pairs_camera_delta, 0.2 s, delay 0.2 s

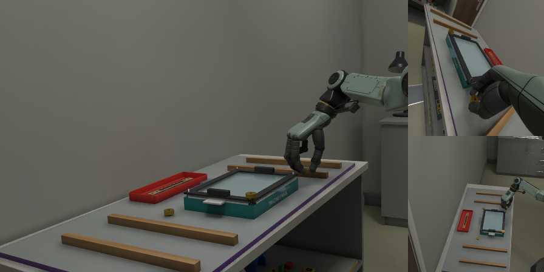R 300 92 1331, 6 99 15, -99 8 -11, 14, tips 20 40 148, 31 74 150, 7 74 150, -13 49 73. Base. Camera 370, -6 -99 -15

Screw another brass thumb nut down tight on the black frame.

position x=-14 y=-27 z=-13 rotation rx=-2.1 ry=-26.7 rz=-4.0 grip=-14 thumb thumb_x=+2 thumb_y=+17 thumb_z=-5 index index_x=-2 index_y=-8 index_z=-3 middle middle_x=+0 middle_y=-9 middle_z=-3 ring ring_x=+0 ring_y=+1 ring_z=-5 | base forward=+0 left=+0 turn_left=+0.0
